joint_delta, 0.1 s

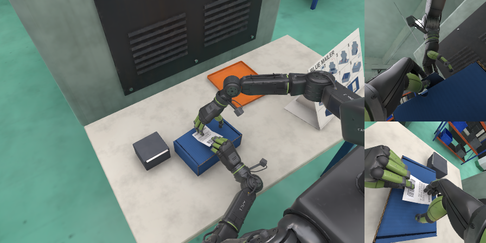R joints 76 23 -86 71 92 -57 -28, 553 -35 98, -2 -10 -99, 31 95 -10, 68, tips 15 4 124, 21 88 125, 4 87 125, -12 90 121, -27 90 109. L joints 23 12 -74 88 -86 -76 102, 495 -4 105, 95 6 -30, -30 -2 -95, 0, tips 15 -41 124, 16 -53 125, 6 -44 66, -10 -41 59, -21 -40 54. Torso joints 443. Base. Camera 36 421 989, 54 -33 -77, -58 -81 -6

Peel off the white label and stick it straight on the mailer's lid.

R496492491486495494499506t500500500i500505500m500507501r500501501l500501500 L499499499495499500504501t501495498i501505498r500500500l501500500 B500500500
